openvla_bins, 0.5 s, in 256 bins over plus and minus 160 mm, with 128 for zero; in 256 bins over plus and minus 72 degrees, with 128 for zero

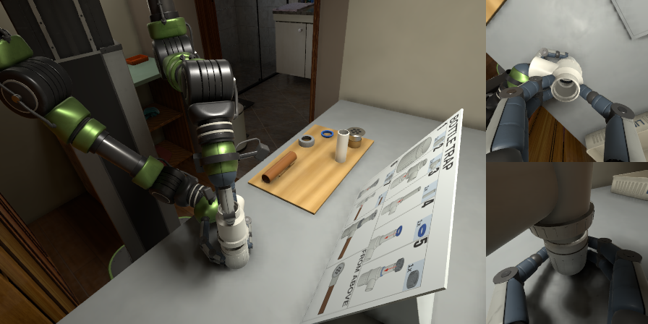R -19 191 624, 48 71 -52, -88 35 -33, 49, tips 0 -33 144, 12 34 146, -12 34 146. L -28 89 546, 9 80 59, 15 58 -80, 32, tips 0 24 144, 12 -25 146, -12 -25 146. Base. Camera 544, -10 -80 -59

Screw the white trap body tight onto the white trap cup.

128 128 128 128 128 128 70 128 128 128 128 128 128 128 128 128 128 134 130 129 128 127 36 128 128 128 128 128 128 128 128 128 128 128 128
